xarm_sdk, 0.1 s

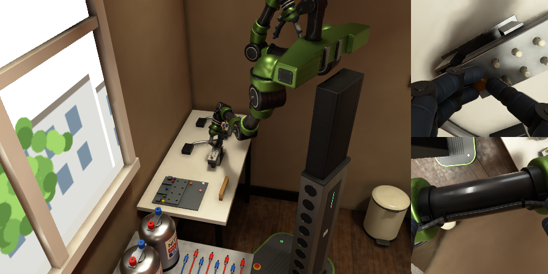R 275 -197 1626, 0 0 -100, 100 0 0, 126, tips 0 -75 146, 12 74 147, -12 74 147. L 579 23 954, -1 -3 -100, 9 100 -3, 4, tips 0 15 145, 12 -5 145, -12 -6 146. Base. Camera -662 1274 2261, 60 -56 -58, -71 -70 -5
right.set_servo_cartesian([275.1, -197.3, 1626.0, -179.8, 0.0, 90.0])
right.set_gripper_position(850)
right.move_thumb(0.0, -74.8, 145.6)
right.move_index(11.5, 73.6, 146.7)
right.move_middle(-11.5, 73.6, 146.7)
left.set_servo_cartesian([579.4, 23.3, 953.5, -178.0, -0.5, 174.9])
left.set_gripper_position(24)
left.move_thumb(0.0, 15.0, 144.7)
left.move_index(11.5, -4.9, 145.2)
left.move_middle(-11.5, -6.5, 145.9)
base.move(0.0, 0.0, 0.0)

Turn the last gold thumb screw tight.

right.set_servo_cartesian([275.4, -197.4, 1625.9, -179.8, 0.0, 90.0])
left.set_servo_cartesian([579.1, 23.4, 953.7, -178.4, -0.2, 138.9])
left.set_gripper_position(0)
left.move_thumb(0.0, 6.9, 142.0)
left.move_index(11.5, -0.4, 143.2)
left.move_middle(-11.5, 0.0, 143.0)
base.move(0.2, 0.1, 0.0)
